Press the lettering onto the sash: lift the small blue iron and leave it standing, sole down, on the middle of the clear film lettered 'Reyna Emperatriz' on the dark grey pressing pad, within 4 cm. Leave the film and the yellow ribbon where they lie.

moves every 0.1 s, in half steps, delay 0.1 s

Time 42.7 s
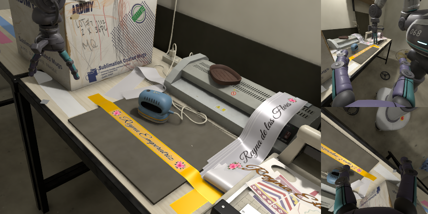C533 R448573396500600500400500504083t500450596i508549597m492549597e425486371 L368554420595507470470502405083t500550596i508451597m492451597e308516394

hold
R511502509499494498500t500504500i500496500m500496500
R530504522496484493500t500507500i500493500m500493500
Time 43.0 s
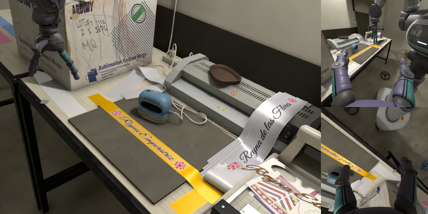C533 R448573396500600500400500504083t500450596i508549597m492549597e425486371 L368554420595507470470502405083t500550596i508451597m492451597e308516394

R550506536490474489500t500510500i500490500m500490500
R564506549487466487500t500508501i500497501m500497501
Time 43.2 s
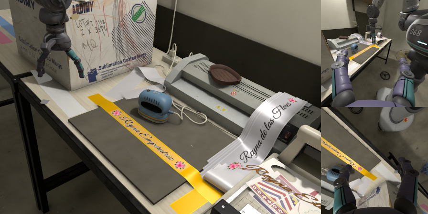C533 R452574399504600497400504496076t500456596i508543597m492543597e426487374 L368554420595507470470502405083t500550596i508451597m492451597e308516394

R573506556489462485500t500519502i500486502m500486502
R575506557488460483500t500498499i500499499m500499499
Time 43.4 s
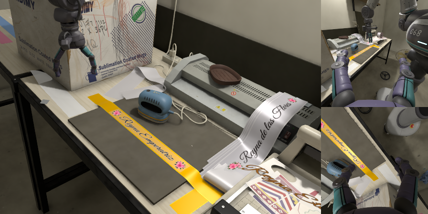C533 R460575405510599493402508482068t500461597i508541598m492541598e429490379 L368554420595507470470502405083t500550596i508451597m492451597e308516394

R577506557488460483500t500497498i500500498m500500498
R575506557488460483500t500498499i500501499m500501499e525544544
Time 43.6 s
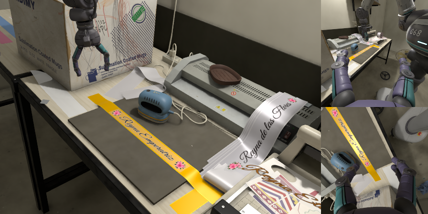C533 R469576411517598491407513466059t500465597i508535598m492535598e432494385 L368554420595507470470502405083t500550596i508451597m492451597e308516394

R575508556488460483500t500521498i500484500m500484500e528548541
R575508556486458483500t500500499i500500499m500500499e542546533
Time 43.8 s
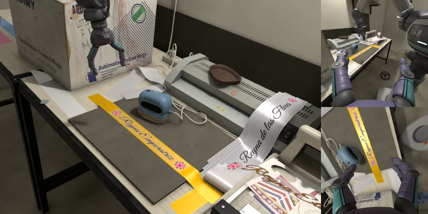C533 R477576418525596489414517451061t500464597i508536597m492536597e435499390 L368554420595507470470502405083t500550596i508451597m492451597e308516394

R575512556486458483500t500494499i500504499m500504499e554546524
R575518556488460483500e554554523
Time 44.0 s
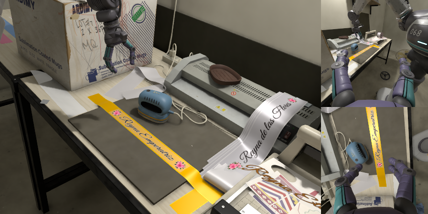C533 R486577424533594488425518437050t500470596i508531597m492531597e440504394 L368554420595507470470502405083t500550596i508451597m492451597e308516394

R572526554490460482500e551562521
R568536554490460482500e547572521
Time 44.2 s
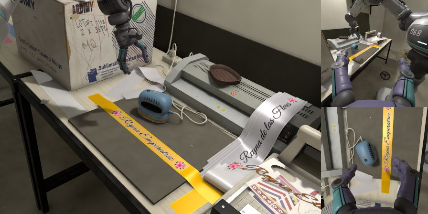C533 R494580430540591489436520425062t500463596i508536597m492536597e446510396 L368554420595507470470502405083t500550596i508451597m492451597e308516394

R553540541491466484500e539570517
R536536526492476490500e526556508
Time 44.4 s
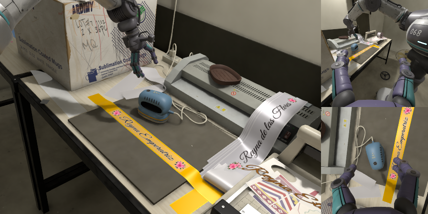C533 R502584435547588492449520416063t500462596i508537597m492537597e451518399 L368554420595507470470502405083t500550596i508451597m492451597e308516394

R517522513496486495500e516532503
R506508504
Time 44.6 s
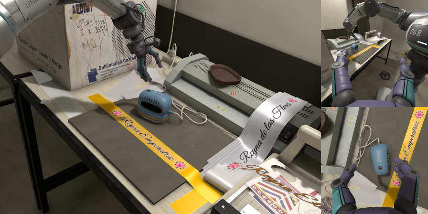C533 R505588438551586493457519412063t500462596i508537597m492537597e455525399 L368554420595507470470502405083t500550596i508451597m492451597e308516394

hold
hold
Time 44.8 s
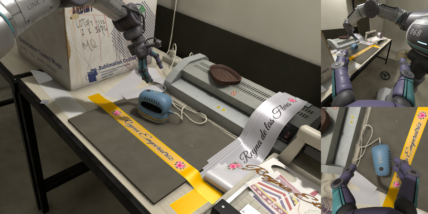C533 R505589438551586494458519411064t500462596i508537597m492537597e456526399 L368554420595507470470502405083t500550596i508451597m492451597e308516394

R499524498500498500500
R503552495t500503500i500498500m500498500
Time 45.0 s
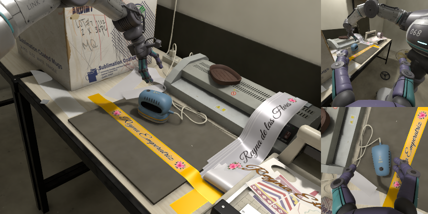C533 R505589438551586494458519411064t500462596i508537597m492537597e456526399 L368554420595507470470502405083t500550596i508451597m492451597e308516394

R506566494500498500500t500505501i500496501m500496501
R506570494t500513500i500490501m500490501
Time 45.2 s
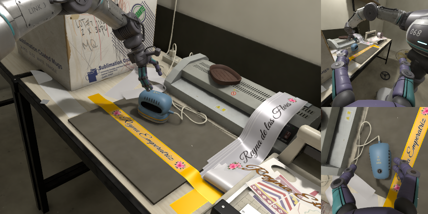C533 R506596437551586494459519411061t500464596i508536597m492536597e456530400 L368554420595507470470502405083t500550596i508451597m492451597e308516394

R507556496502498499500t500502500i500497500m500497500
R506536498t500502500i500496500m500496500
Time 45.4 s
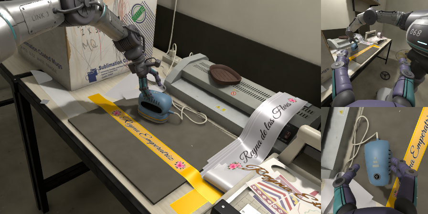C533 R507604437551586495460519411050t500470596i508531597m492531597e457536400 L368554420595507470470502405083t500550596i508451597m492451597e308516394

R502518499t500502500i500495500m500495500
Rt500507500i500491500m500491500
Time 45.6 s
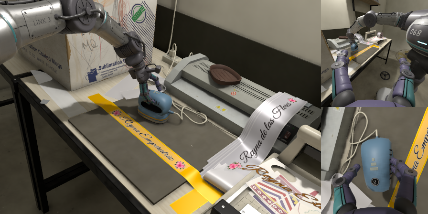C533 R507607437552586496460520410050t500469596i508530597m492530597e458540400 L368554420595507470470502405083t500550596i508451597m492451597e308516394

Rt500509500i500489500m500489500
Rt500508500i500493500m500501500
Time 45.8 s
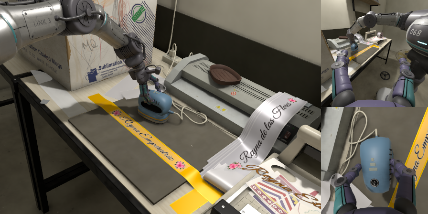C533 R507607437552586496460520410041t500474596i508526597m492527597e458541400 L368554420595507470470502405083t500550596i508451597m492451597e308516394

R500498500t500501499i500499499m500499499
Rt500517494i500486496m500485496
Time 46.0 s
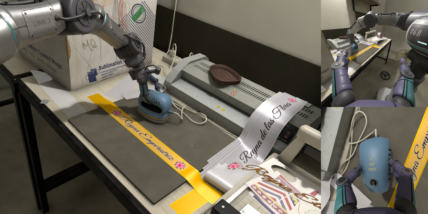C533 R507607437552586496460520410038t500476597i508525598m492527597e458541400 L368554420595507470470502405083t500550596i508451597m492451597e308516394

Rt500530486i500474491m500472491
Rt500536478i500467486m500467487
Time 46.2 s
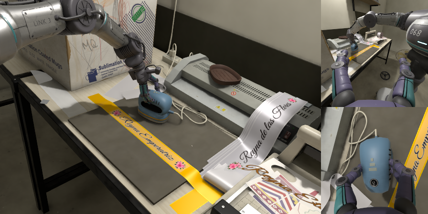C533 R507607437552586496460520410036t500477596i508524597m492525597e458540400 L368554420595507470470502405083t500550596i508451597m492451597e308516394

Ri500469486
Rt500536477i500468486m500468487
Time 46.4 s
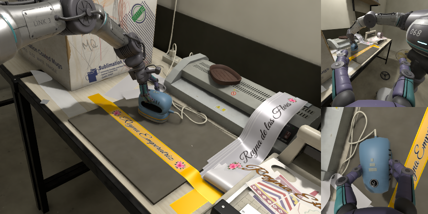C533 R507607437552586496460519410034t500478595i508523597m492524596e458541400 L368554420595507470470502405083t500550596i508451597m492451597e308516394

Rm500468486
hold
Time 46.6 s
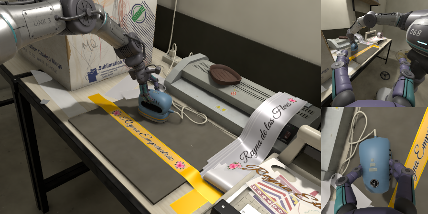C533 R507607437552586496460519410034t500478595i508523597m492524596e458541400 L368554420595507470470502405083t500550596i508451597m492451597e308516394

hold
R501482496497500499500
R498462488
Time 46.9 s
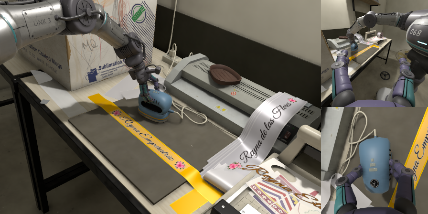C533 R507607437552586496460520410034t500478595i508523597m492524596e458540400 L368554420595507470470502405083t500550596i508451597m492451597e308516394

R493446473
R490438455498500501500
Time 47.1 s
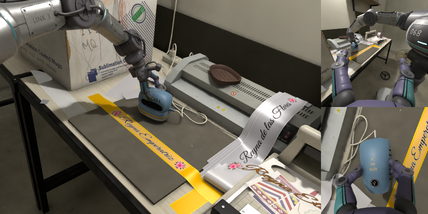C533 R507604436552585495460519410034t500478595i508523597m492524596e457536400 L369554420595507470470502405083t500550596i508451597m492451597e308516394

R488452437
R486476425e491430480
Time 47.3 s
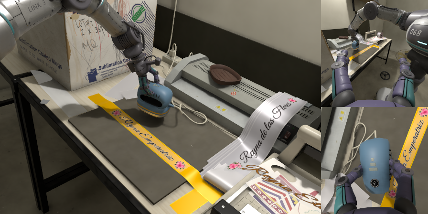C533 R506597431552585494460518410034t500478595i508523597m492524596e455526399 L368554420595507470470502405083t500550596i508451597m492451597e308516394

R485502421498500501500e495456485
R484522425e487486500
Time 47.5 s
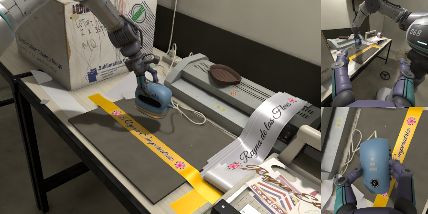C533 R505594423552585494460518410034t500478595i508523597m492524596e454518397 L368554420595507470470502405083t500550596i508451597m492451597e308516394

R489532447498502501500
R493534471
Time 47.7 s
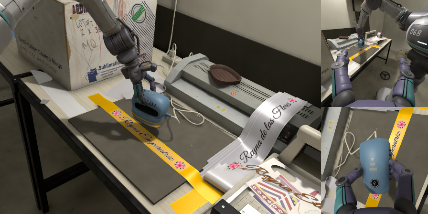C533 R503597414551586494460517410034t500478595i508523597m492524596e453516397 L368554420595507470470502405083t500550596i508451597m492451597e308516394

R496522489
hold
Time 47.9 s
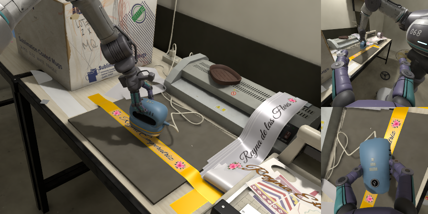C533 R502601411551586493459517410034t500478595i508523597m492524596e452519398 L368554420595507470470502405083t500550596i508451597m492451597e308516394

hold
R500498500
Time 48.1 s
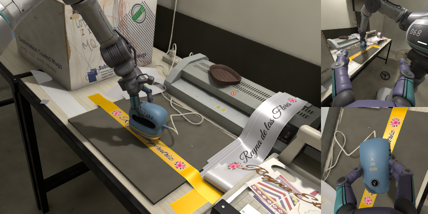C533 R502602411551586493459517410034t500478595i508523597m492524596e452519399 L368554420595507470470502405083t500550596i508451597m492451597e308516394

R500500500
R500514500
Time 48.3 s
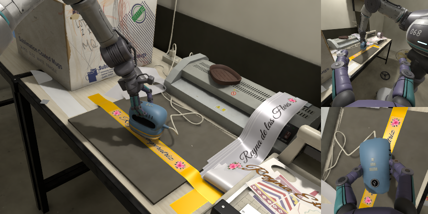C533 R502602411551586493459517410034t500478595i508523597m492524596e452520399 L368554420595507470470502405083t500550596i508451597m492451597e308516394

R500528500501498502500
R500524500
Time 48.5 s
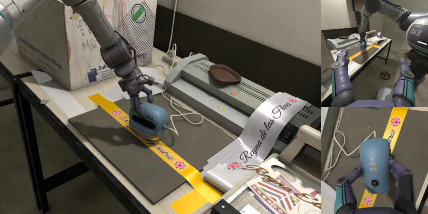C533 R502603411551586493459517410034t500478595i508523597m492524596e452521399 L368554420595507470470502405083t500550596i508451597m492451597e308516394

R498512501500500500500
R497502499
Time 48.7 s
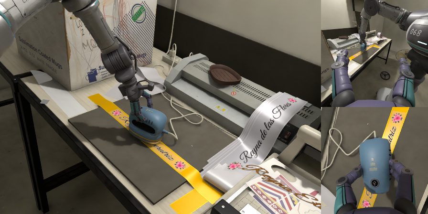C533 R502607411550586493460516410034t500478595i508523597m492524596e453523400 L368554420595507470470502405083t500550596i508451597m492451597e308516394

hold
hold
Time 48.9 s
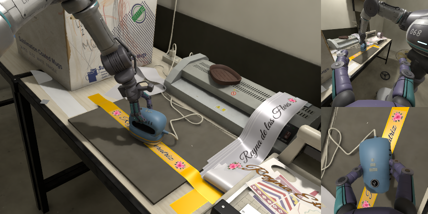C533 R502607411551586493460516410034t500478595i508523597m492524596e452524400 L368554420595507470470502405083t500550596i508451597m492451597e308516394

R500500500t500529486i500474490m500474491
R500498500t500511497i500490498m500491498
Rt500499500i500500501m500500501
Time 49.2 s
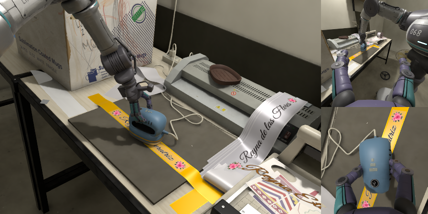C533 R502607411551586493460516410034t500478595i508523597m492525596e452524400 L368554420595507470470502405083t500550596i508451597m492451597e308516394

Ri500501500m500501500
hold
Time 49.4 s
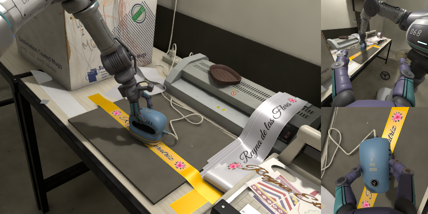C533 R502607411551586493460516410038t500476595i508525597m492526597e452524400 L368554420595507470470502405083t500550596i508451597m492451597e308516394

R500498500t500501500i500501500m500500499
R499488498t500498500i500502500m500502500
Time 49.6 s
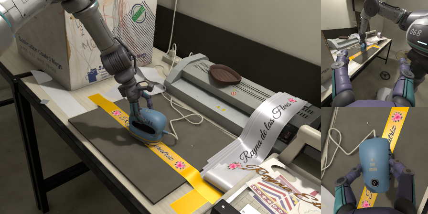C533 R502607411551586493460516410039t500476595i508525597m492527597e452524400 L368554420595507470470502405083t500550596i508451597m492451597e308516394

R496474499t500493500i500506500m500506500
R484448501t500488500i500509500m500509500
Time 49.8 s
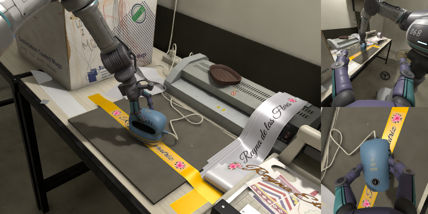C533 R502605411551586493460516410041t500474596i508526597m492528597e452523400 L368554420595507470470502405083t500550596i508451597m492451597e308516394

R474426504t500487500i500511500m500511500
R463422504t500488500i500511499m500511500
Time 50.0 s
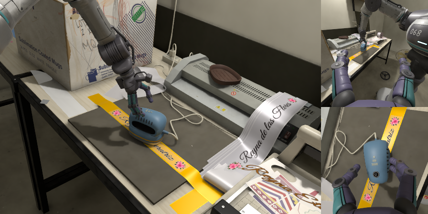C533 R500599411551586493460517410054t500467596i508532597m492533597e451518398 L368554420595507470470502405083t500550596i508451597m492451597e308516394

R457426503t500493500m500507500
R459440505i500504500m500503500
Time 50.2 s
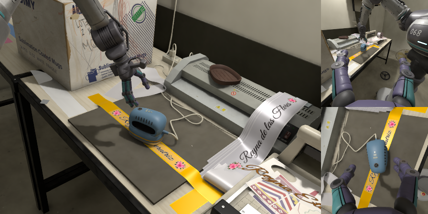C533 R495590411551586493460517410068t500460596i508538597m492540597e448510396 L368554420595507470470502405083t500550596i508451597m492451597e308516394

R468456504i500502500
R482476502
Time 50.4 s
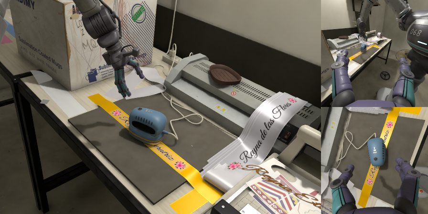C533 R491584412551586493460517410071t500458596i508541597m492542597e444504393 L368554420595507470470502405083t500550596i508451597m492451597e308516394

hold
hold
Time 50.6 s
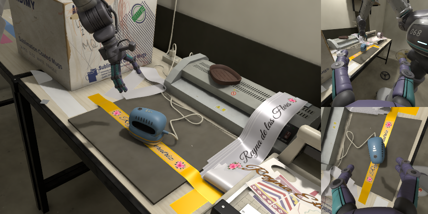C533 R490582412551586493460517410072t500458596i508541597m492542597e443502391 L368554420595507470470502405083t500550596i508451597m492451597e308516394

R500500500
hold
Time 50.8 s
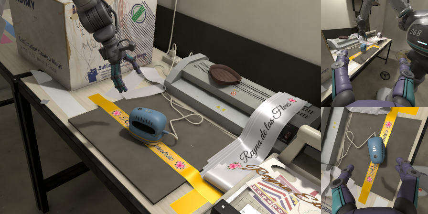C533 R490582412551586493460517410072t500458596i508541597m492542597e443502391 L368554420595507470470502405083t500550596i508451597m492451597e308516394

hold
hold
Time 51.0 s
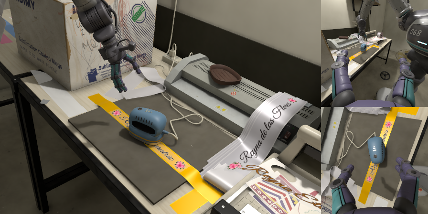C533 R490582412551586493460517410072t500458596i508541597m492542597e443502391 L368554420595507470470502405083t500550596i508451597m492451597e308516394

hold
hold
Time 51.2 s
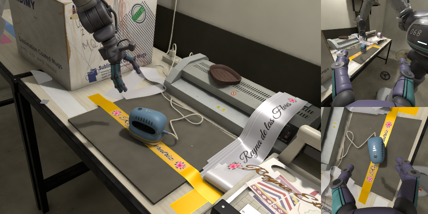C533 R490582412551586493460517410072t500458596i508541597m492542597e443502391 L368554420595507470470502405083t500550596i508451597m492451597e308516394

hold
hold
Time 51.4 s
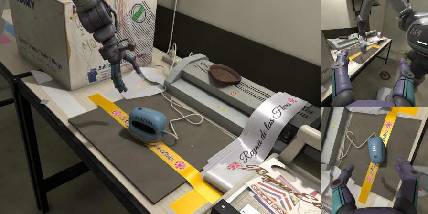C533 R490582412551586493460517410072t500458596i508541597m492542597e443502391 L368554420595507470470502405083t500550596i508451597m492451597e308516394

done
